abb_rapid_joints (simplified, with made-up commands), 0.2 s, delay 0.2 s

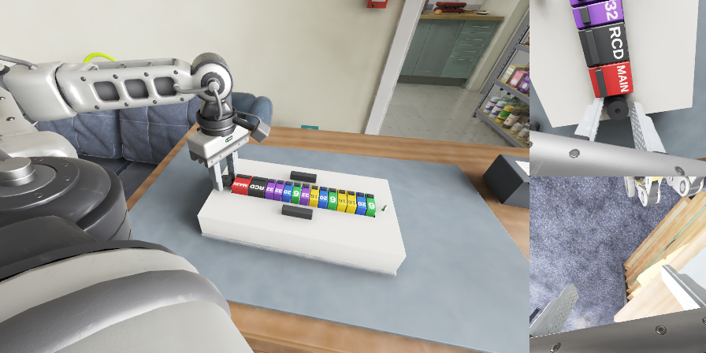R joints 10 121 17 112 -51 101 -153, 298 -358 300, 0 0 -100, 0 100 0, 110. L joints 78 100 -77 127 -87 90 -50, 284 404 86, 0 0 -100, -98 -21 0, 35. Torso joints 379. Base. Head 49 40. Camera 96 64 412, 51 58 -64, 75 -66 0
T_ROB_R: MoveAbsJ [9.7,121.3,16.6,111.7,-50.6,100.7,-152.5], v10, fine, tool0;
T_ROB_R: g_MoveTo 110.0;
T_ROB_L: MoveAbsJ [78.3,99.9,-76.8,127.2,-87.4,90.3,-50.2], v10, fine, tool0;
T_ROB_L: g_MoveTo 35.4;
Set_torso [378.9];
Set_base [0.0,0.0,0.0];
Set_head [48.7,40.0];

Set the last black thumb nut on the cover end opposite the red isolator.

T_ROB_L: MoveAbsJ [78.6,100.0,-76.4,127.2,-87.0,90.9,-50.8], v20, fine, tool0;
T_ROB_L: g_MoveTo 40.3;
Set_head [48.6,40.0];
